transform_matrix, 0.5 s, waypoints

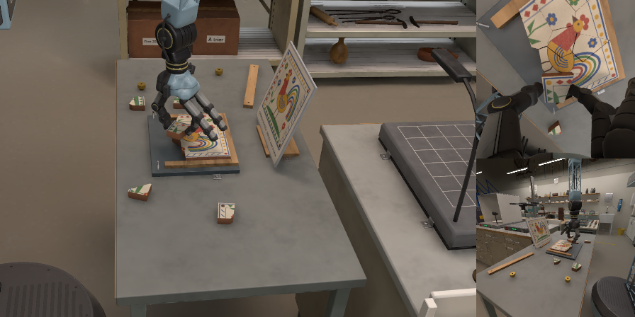R 544 149 95, 3 -3 -100, 81 -59 4, 44, tips 0 -34 176, 30 127 155, 0 33 178, -30 126 155. Base. Camera 350 -1277 1013, 21 79 -58, 98 -21 7
matrix: 0.588 0.808 0.028 0.544 0.809 -0.588 -0.025 0.149 -0.004 0.037 -0.999 0.095; gripper: 0.044; thumb: 0.000 -0.034 0.176; index: 0.030 0.127 0.155; middle: 0.000 0.033 0.178; ring: -0.030 0.126 0.155
base: 0.000 0.000 0.000

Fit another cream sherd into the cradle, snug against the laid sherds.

matrix: 0.186 0.982 0.034 0.490 0.983 -0.186 -0.003 0.250 0.003 0.034 -0.999 0.078; gripper: 0.030; thumb: 0.000 -0.029 0.175; middle: 0.000 0.025 0.177
